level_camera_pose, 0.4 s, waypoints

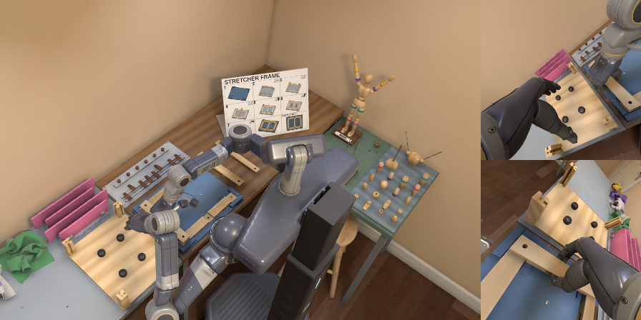R -151 1544 980, 9 99 14, -66 17 -73, 31, tips 16 22 124, 23 67 126, 7 68 124, -10 43 56, -22 42 50. L -195 1368 828, 0 100 0, 76 0 -65, 96, tips 15 12 123, 21 -106 124, 4 -106 125, -13 -107 122, -28 -104 102. Base. Camera 1571, 7 76 65, 100 -9 0
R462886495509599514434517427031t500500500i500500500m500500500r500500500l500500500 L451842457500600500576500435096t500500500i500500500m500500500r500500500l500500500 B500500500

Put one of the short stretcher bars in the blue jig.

R461887493505599514434514426016t502524493i499482494m500494498r500499500l501499500
